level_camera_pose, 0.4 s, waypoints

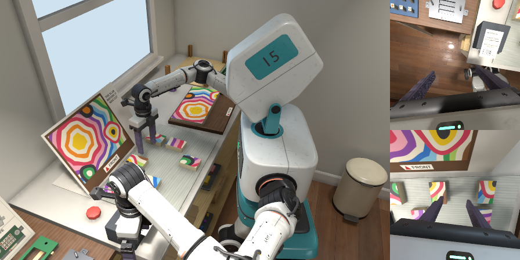R -201 871 1024, 0 100 -2, 53 2 85, 72. L -142 752 467, 0 100 0, 7 0 100, 128. Base. Camera 1805, 0 61 79, 100 -1 0
R450718506500600498553502585072 L464688367500600500507500600128 B500500500

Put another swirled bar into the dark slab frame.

R440721494500600500536500593072
